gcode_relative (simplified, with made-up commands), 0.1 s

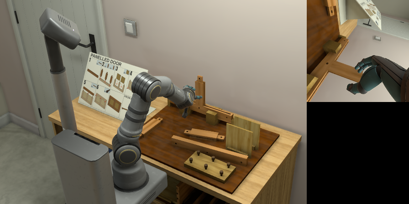R 578 17 187, 84 -23 -49, 34 93 15, 43, tips 12 12 104, 20 67 105, 5 67 106. Base. Camera -887 -927 1269, 65 53 -54, 60 -80 -6

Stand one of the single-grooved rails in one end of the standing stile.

G91 G1 X-3.6 Y-4.8 Z-7.8 A1.7 B2.3 C-2.5 S45.9
